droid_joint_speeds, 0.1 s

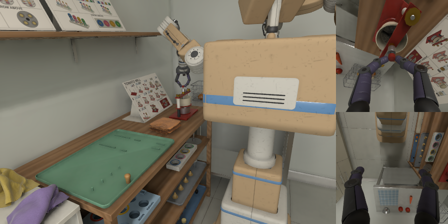R joints 141 -10 -100 90 -68 49 106, 283 14 329, 0 0 -100, 0 100 0, 126, tips 0 -74 146, 0 74 147. L joints -36 133 13 90 -48 18 64, 447 546 215, 27 15 -95, -52 86 -1, 13, tips 0 15 146, 0 -15 147. Torso joints 543. Base. Camera -855 -42 518, 83 46 -33, 47 -88 -5

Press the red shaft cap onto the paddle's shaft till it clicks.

[0.00, 0.00, 0.00, 0.00, 0.00, 0.00, 0.00, 0.00, 0.000, 0.000, 0.000, 0.000, 0.000, 0.000, -0.05, 0.00, 0.01, -0.01, 0.03, -0.02, 0.01, 1.00, 0.000, 0.000, 0.000, 0.000, 0.000, 0.000, 0.000, 0.000, 0.000, 0.00]
